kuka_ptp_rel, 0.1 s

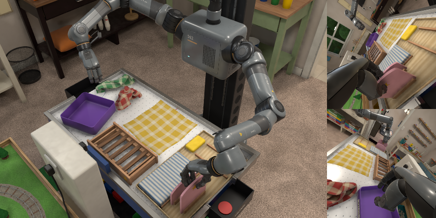R joints 104 94 -114 90 -33 62 107, 540 -299 204, -1 0 -100, 37 93 0, 24, tips 17 26 123, 25 67 125, 6 67 124, -14 67 121. L joints 44 60 -13 72 97 -92 -86, 635 392 130, 30 0 -95, 3 100 1, 12, tips 17 -35 122, 25 -62 124, 6 -64 124, -14 -64 121. Torso joints 512. Base. Camera 1115 752 1070, -50 -52 -69, -70 72 -4

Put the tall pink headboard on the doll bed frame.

R: GRIP(24.1)
L: PTP_REL {A1 -0.15, A2 -0.12, A3 -0.06, A4 -0.08, A5 -0.10, A6 0.17, A7 -0.19}
L: GRIP(18.9)
